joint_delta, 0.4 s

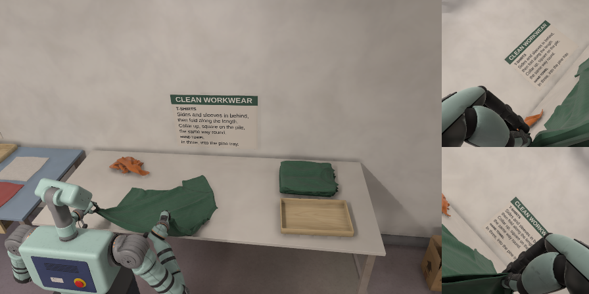R joints -1 30 -17 136 5 -63 55, 441 -218 172, 62 2 -79, 78 4 62, 0, tips 14 35 105, 19 41 105, 3 36 105. L joints 4 26 -9 118 27 -40 21, 502 214 141, 62 -17 -77, -74 21 -64, 0, tips 12 -29 105, 18 -41 105, 3 -40 106. Torso joints 291. Base. Camera -771 -777 1449, 82 17 -55, 16 -98 -6

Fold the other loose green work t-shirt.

R428461454497374548518500t505539473i495471481m502487491 L452504493495482556478500t507457473i496527483m502516489 B500500500
